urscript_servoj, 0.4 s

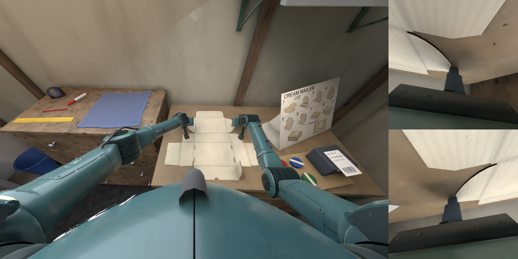R joints 35 5 -2 51 6 -44 -1, 680 -271 16, 67 -1 -75, 2 100 0, 0. L joints 58 -1 -83 32 25 -38 62, 687 61 16, 68 1 -74, -1 100 1, 0. Torso joints 479. Base. Head 0 49. Camera 107 0 605, 66 0 -75, 0 -100 0
servoj([0.6127, 0.0895, -0.0295, 0.8828, 0.1017, -0.7677, -0.0167]) # right
rq_move(255) # right
servoj([1.0124, -0.0188, -1.4422, 0.5567, 0.4333, -0.6704, 1.0845]) # left
rq_move(255) # left
set_torso([0.479])
set_base([0.000, 0.000, 0.0000])
set_head([-0.0001, 0.8503])

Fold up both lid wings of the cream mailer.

servoj([0.6100, 0.0832, -0.0320, 0.9383, 0.0949, -0.8205, -0.0058]) # right
servoj([1.0225, 0.0171, -1.4366, 0.6644, 0.4208, -0.7398, 1.1079]) # left
rq_move(254) # left
